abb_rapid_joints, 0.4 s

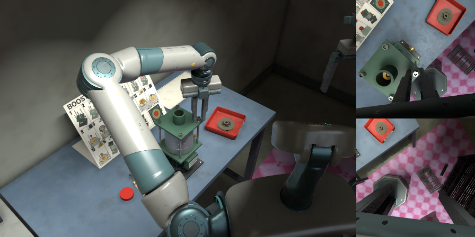R joints 147 55 -114 107 -53 104 -130, 455 -345 418, 1 0 -100, 0 -100 0, 128. L joints 129 29 -115 109 -59 77 72, 529 122 269, 0 0 -100, 4 -100 0, 21. Torso joints 618. Base. Camera -313 318 1088, 71 -10 -69, -14 -99 0
T_ROB_R: MoveAbsJ [147.4,55.2,-113.8,107.5,-53.3,104.4,-129.8], vmax, fine, tool0;
T_ROB_R: g_MoveTo 128.0;
T_ROB_L: MoveAbsJ [128.7,29.2,-114.6,109.1,-59.2,77.0,71.5], vmax, fine, tool0;
T_ROB_L: g_MoveTo 21.4;
Set_torso [617.5];
Set_base [0.0,0.0,0.0];

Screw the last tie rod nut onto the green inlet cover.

T_ROB_L: MoveAbsJ [135.5,25.7,-124.4,109.1,-53.6,70.0,121.7], vmax, fine, tool0;
T_ROB_L: g_MoveTo 0.4;
